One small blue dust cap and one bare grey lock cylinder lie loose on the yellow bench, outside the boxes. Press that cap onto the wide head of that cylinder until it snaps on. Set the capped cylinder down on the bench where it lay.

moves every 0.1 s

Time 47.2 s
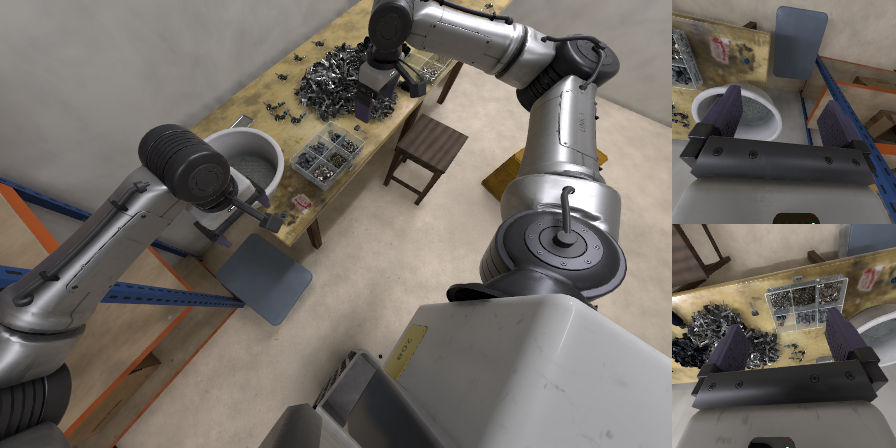C569 R524604372500600500437500422094e602569349 L454604295500600500437500422094e409569227

hold
B500500495
B500500483
B500500467
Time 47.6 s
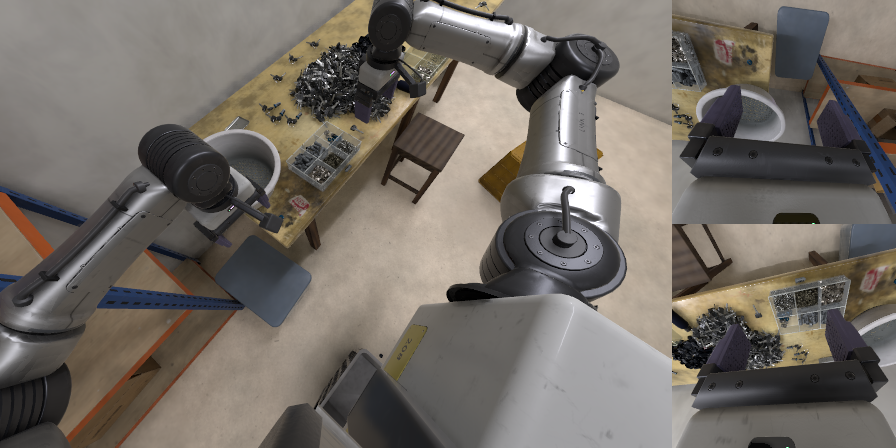C569 R524604372500600500437500422094e600569350 L453604295500600500437500422094e409569226

B500500451
B500500439
B500500432
B500500430
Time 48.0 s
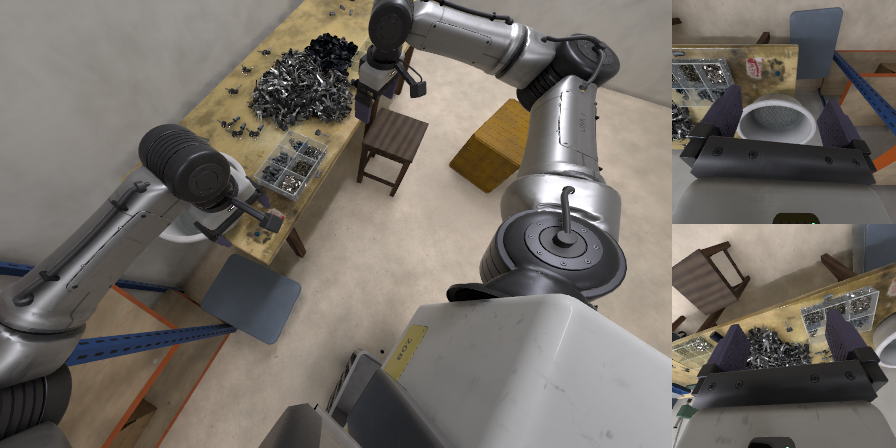C569 R524604372500600500437500422094e598569350 L454604295500600500437500422094e409569224

B500500431
B500500437
B500500447
B500500461
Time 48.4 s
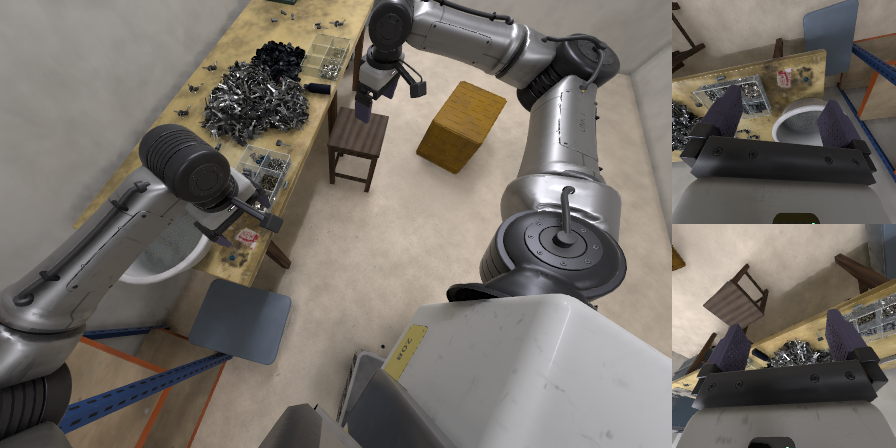C569 R524604372500600500437500422094e600569350 L454604295500600500437500422094e409569226

B500500478
hold
hold
hold
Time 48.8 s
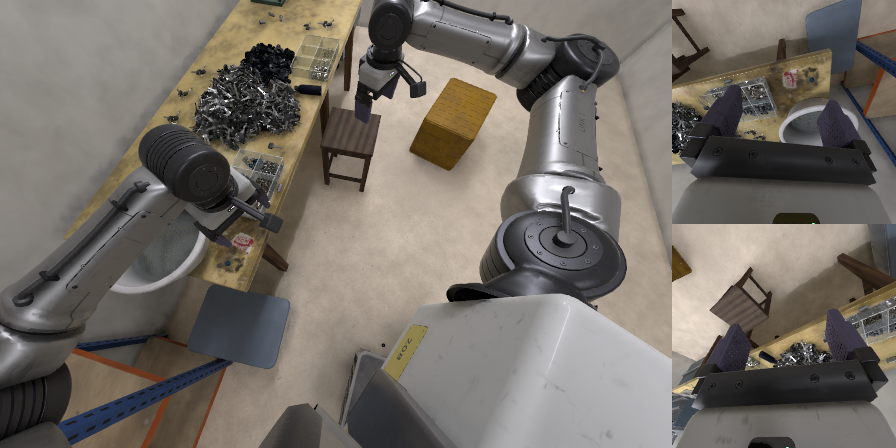C569 R524604372500600500437500422094e602569349 L454604295500600500437500422094e409569227

hold
hold
R487503496500499500460 L495503498500503500476
R473506491500497500460 L489506496500507500500
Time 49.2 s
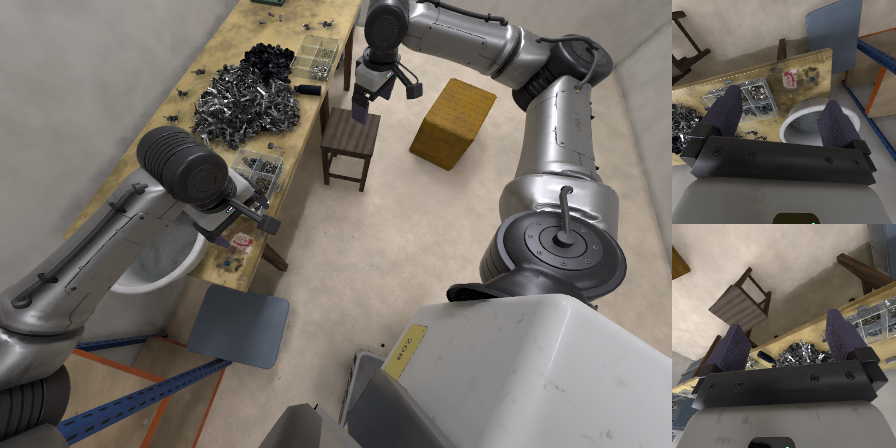C569 R521605371500600500438500422094e600570349 L452605294500600500435500424094e408569227

R459509486500496500460 L483509494500511500500
R451512483500495500500 L480512494500514500500
R448514482500495500460 L480515494500516500500
R449515482500494500460 L480515493500516500500
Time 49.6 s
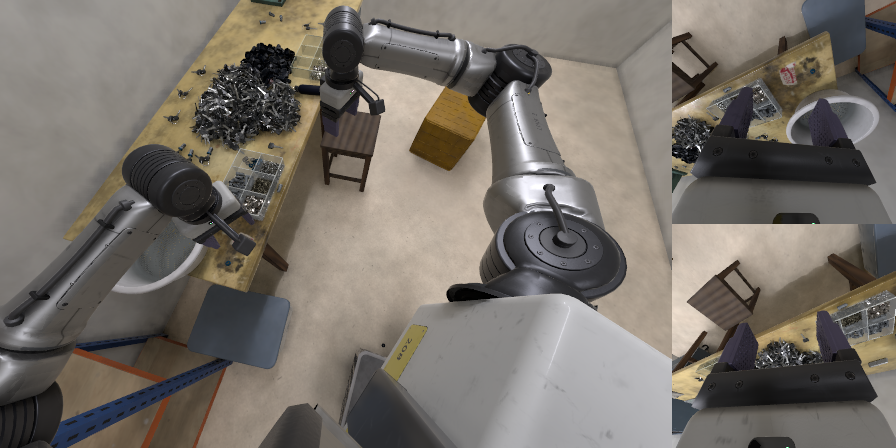C569 R501610364500600500444500417069e583577355 L444610292500600500420500439070e405572222

R450517483500494500500 L481517493500517500500
R450519483500494501500 L480519493500518500500
R453521484500493501500e455513501 L481521494500519500500
R456522485500493500500e458511499 L482522494500519500500
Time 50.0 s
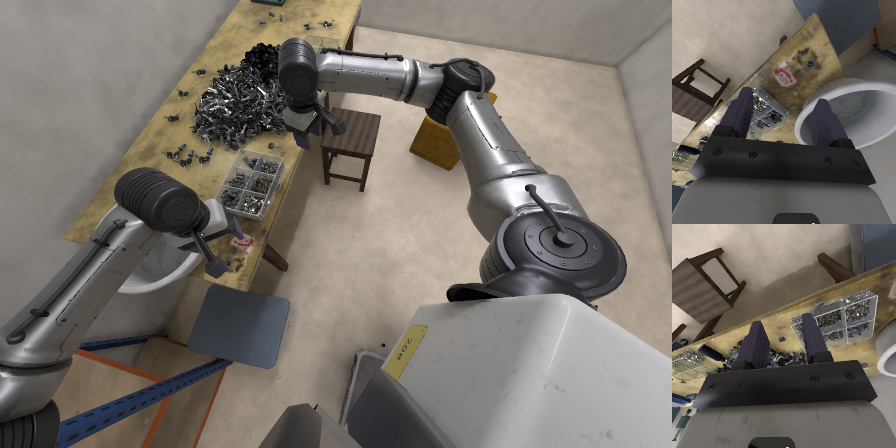C569 R480619357500600500452500412043e563583357 L436618289500600500407500463070e402576216

R459523486500493500500 L485524495500519500500
R463524487501494501500 L486525495500519500500
R468526489501493501500 L487526496500520500500
R472527490500493500500 L489528496501520501500
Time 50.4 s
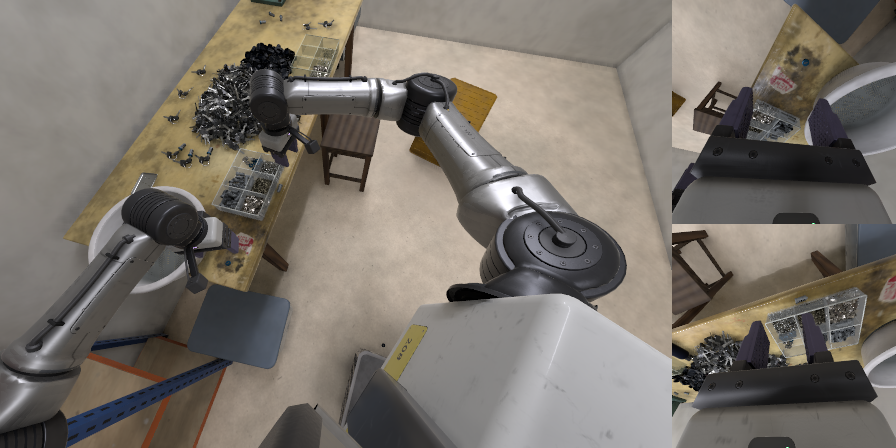C569 R465629352500600500461500408043e548589355 L430629287500600499400500491070e401581211

R476528492500493500500 L491528497501519500500
R480529493500493500500 L492529497500519500500e500509495
R485530495500494500500 L494530498500519500500
R488530496500494501500 L496530499500519500500
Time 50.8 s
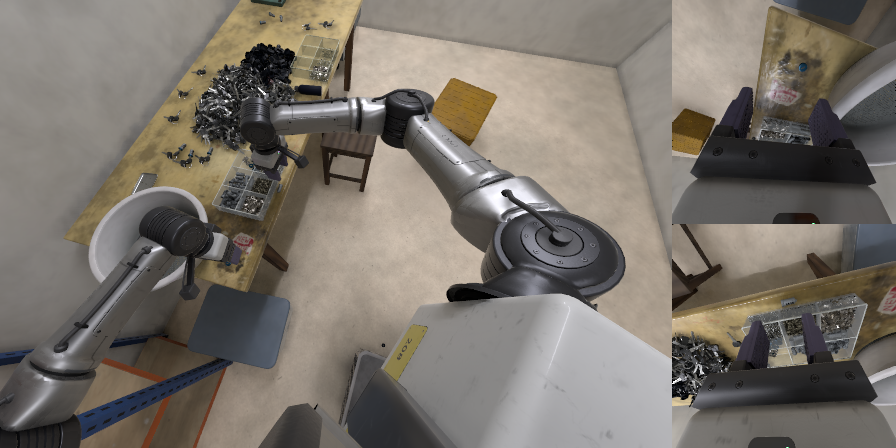C569 R457642349501600500470500405043e539595352 L427642286500600500402500520070e401586209

R493528497500495501500 L497528499500515500500
R496523498500496500500 L499523499500511500500
R499515500 L500515500500506500500
R500507501 L500507501
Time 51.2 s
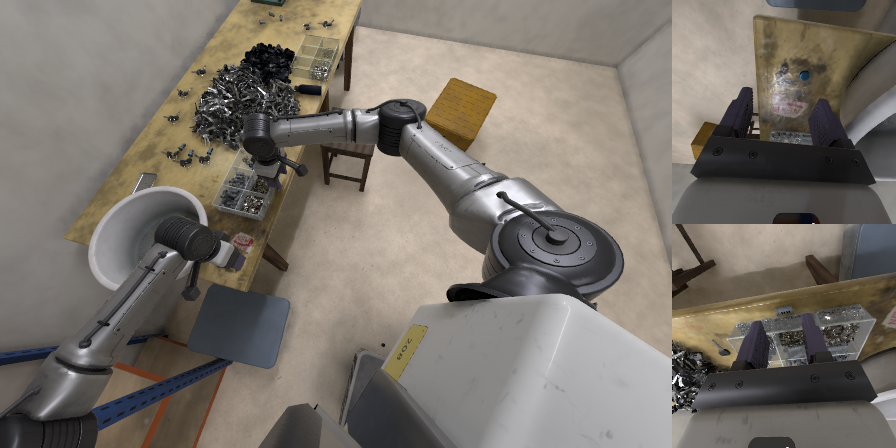C569 R455650349500600500475500403043e536599350 L427650286501600500406501533070e402591209

R500502501
hold
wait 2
R499511499 L498511500501500501500
R499522499 L497522500
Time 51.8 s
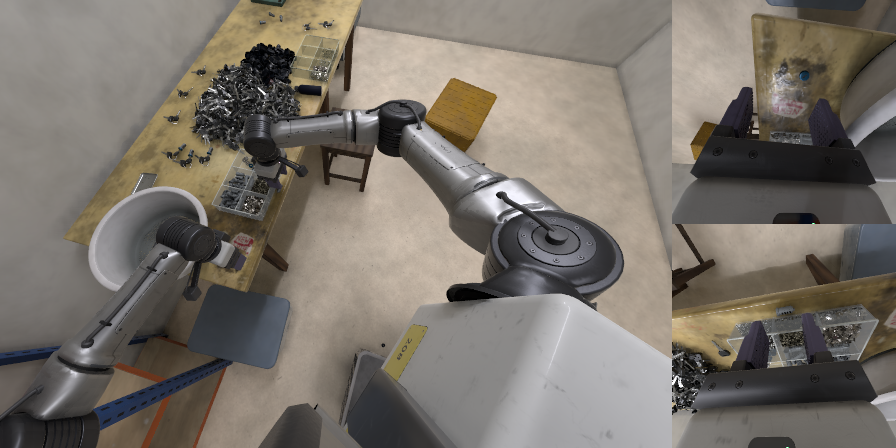C569 R455651349500600500475500403043e536600349 L426651286500600500406500533070e403592209

R500526498 L497526499
R500522500 L497521500
R500518501501500501500e499505498 L497517501
R500514501 L498514501
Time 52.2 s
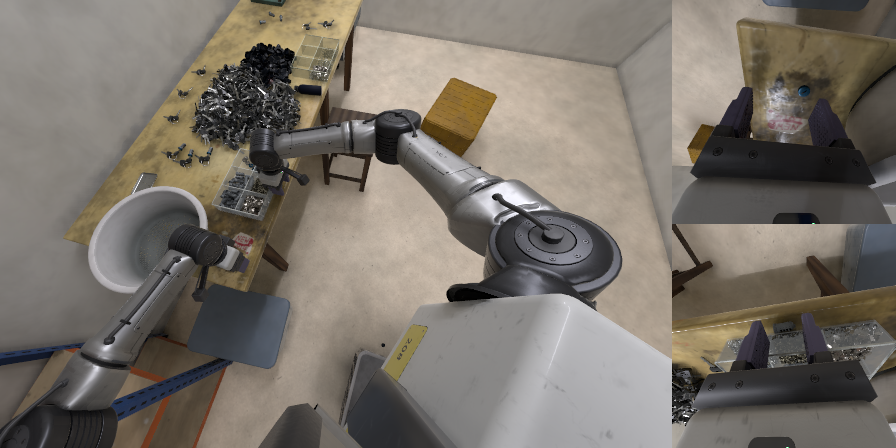C569 R455662349500600500475500403043e536604347 L425662286500600500406500533070e404597209

R500510500 L499511500
R500509499 L500509499
R500507500 L500507500
R500506500 L500506500
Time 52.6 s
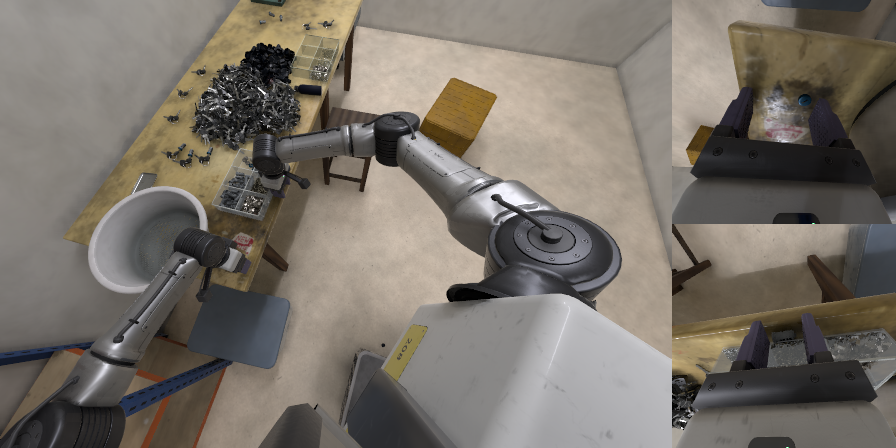C569 R455666349499600500475500403043e535605347 L425666286500600500406499533070e405599209

R500505500 L500505500e500499502
R500504500 L500504500
R500503500 L500502500
R500502500 L500502500
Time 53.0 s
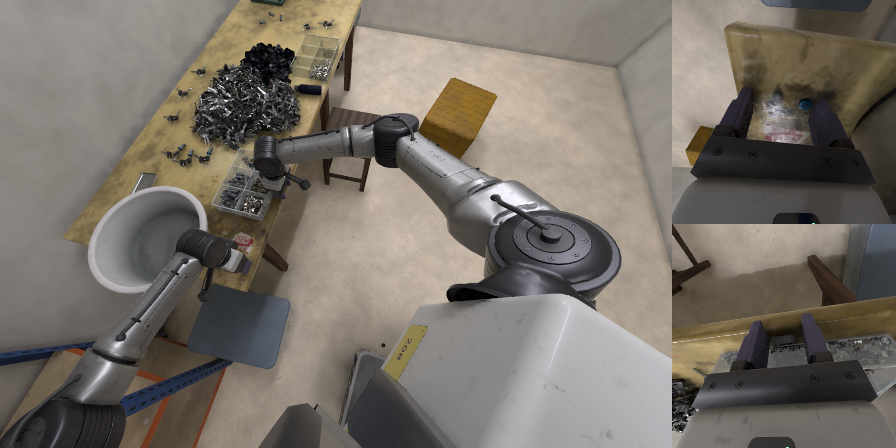C569 R455667349499600500475500403043e535606346 L425667286500600500406499533070e405598210

hold
hold
R500501500500500500460 L500500500500500500460
R500501500500500500460 L500500500500500500460
R500501500500500500460 L500500500500500500460
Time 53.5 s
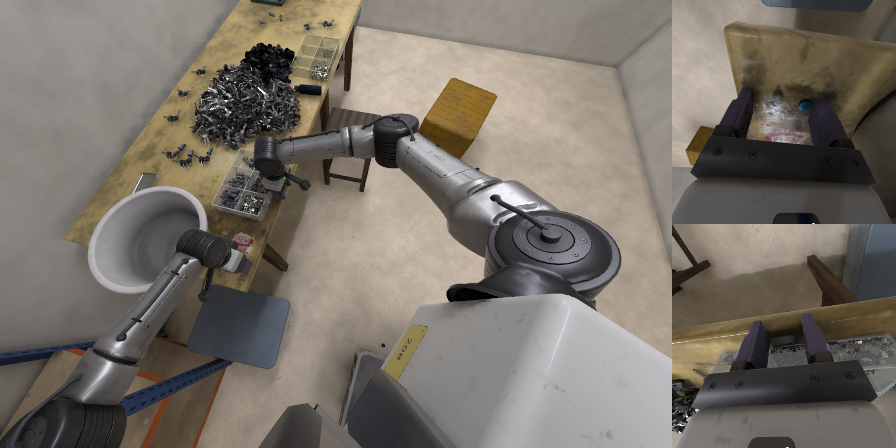C569 R455667348499600500475500403043e535606346 L425667286500600500406500533070e405599210

R500501500500500500460
L500500500500500500460
L500500500500500500460
L500500500500500500460
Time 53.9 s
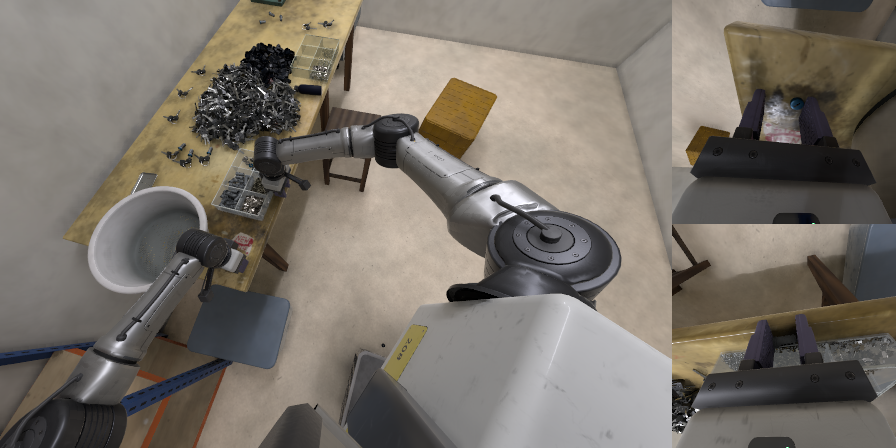C569 R455667349499600500475500403030e535606346 L425668286500600500406500533040e405599210

L500500500500500500460
hold
hold
hold
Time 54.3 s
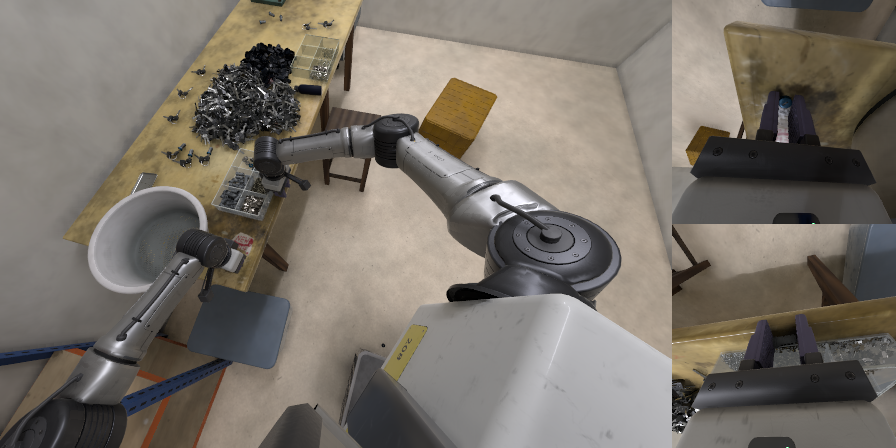C569 R455667349499600500475500403029e535606346 L425667286500600500406500533016e405599210

hold
R500500500 L500499500
R500498499 L499492499
R500496496 L499482497
R497495486 L497471496
